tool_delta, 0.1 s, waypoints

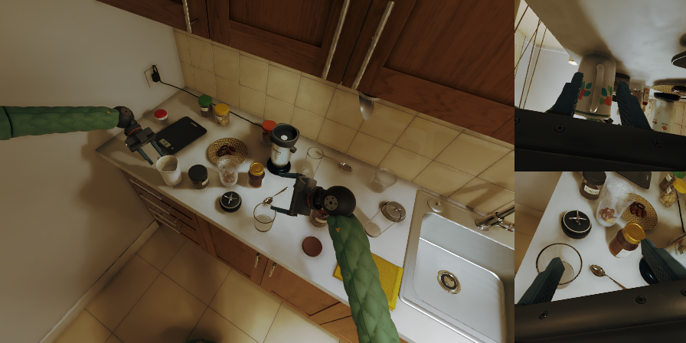R 107 652 412, -67 56 49, 21 -48 85, 102. L -383 768 633, 63 57 -53, 65 0 76, 45. Base. Camera 832, 4 80 60, 100 -5 0

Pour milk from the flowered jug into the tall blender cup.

R500499500 L499499538500500501500 B500500500
